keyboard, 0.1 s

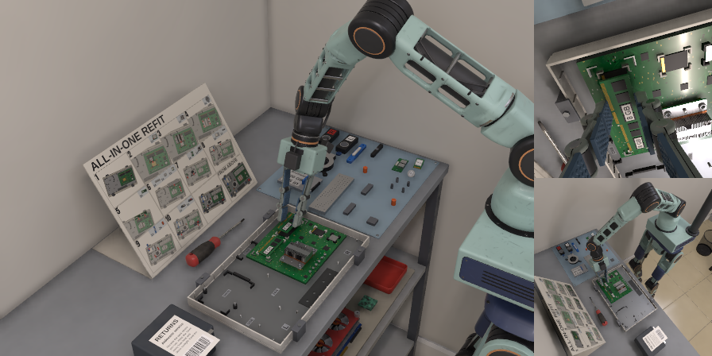R 24 1024 1221, -19 94 -28, 83 0 -56, 29. Base. Camera 1077, -2 60 80, 100 3 0

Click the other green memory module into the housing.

> f3 x16
